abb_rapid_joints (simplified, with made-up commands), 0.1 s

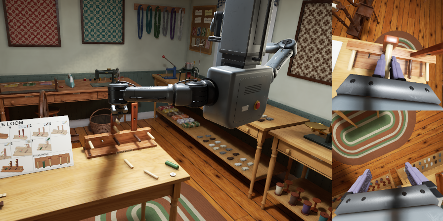R joints 7 123 -5 111 -70 32 -131, 384 -508 430, 14 5 -99, 91 -41 11, 94. L joints 85 52 -96 89 -47 -17 -71, 658 298 226, 56 -12 -82, -20 -98 0, 17. Torso joints 738. Base. Camera -723 1050 836, 72 -61 -33, -63 -78 6
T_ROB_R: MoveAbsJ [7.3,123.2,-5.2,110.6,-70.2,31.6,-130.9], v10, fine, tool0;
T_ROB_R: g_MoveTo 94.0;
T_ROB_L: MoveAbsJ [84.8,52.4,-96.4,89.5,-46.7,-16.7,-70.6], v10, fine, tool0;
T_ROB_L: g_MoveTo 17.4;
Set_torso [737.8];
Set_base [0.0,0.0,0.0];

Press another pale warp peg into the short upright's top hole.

T_ROB_R: MoveAbsJ [7.4,123.1,-5.2,110.7,-70.2,31.6,-130.8], v10, fine, tool0;
T_ROB_L: MoveAbsJ [84.9,52.5,-96.4,89.4,-47.2,-16.5,-70.5], v20, fine, tool0;
T_ROB_L: g_MoveTo 0.4;
Set_base [0.1,0.0,0.0];
